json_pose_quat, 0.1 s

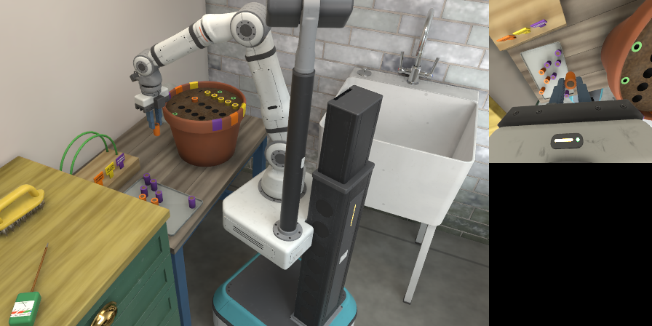R 480 186 258, 0 1 -100, 7 -100 -1, 22. Base. Camera -576 920 1046, 52 -60 -61, -75 -67 1
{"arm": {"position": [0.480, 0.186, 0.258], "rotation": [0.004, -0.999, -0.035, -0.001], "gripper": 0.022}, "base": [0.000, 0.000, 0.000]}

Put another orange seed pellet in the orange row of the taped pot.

{"arm": {"position": [0.487, 0.135, 0.281], "rotation": [0.000, -1.000, -0.030, -0.003], "gripper": 0.013}}
